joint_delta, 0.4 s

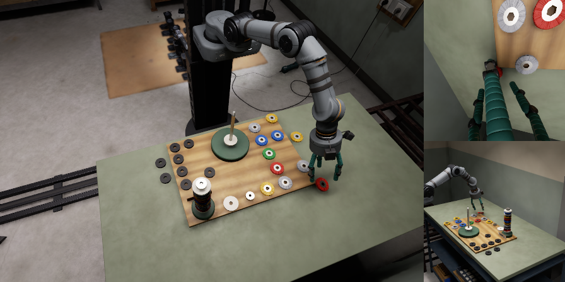R joints -8 -6 62 72 -2 30 55, 767 168 81, 34 13 -93, -74 -58 -35, 81. Torso joints 807. Base. Camera 1012 -372 914, -53 19 -83, 33 94 0

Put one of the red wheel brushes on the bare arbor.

R474512586347478553504500
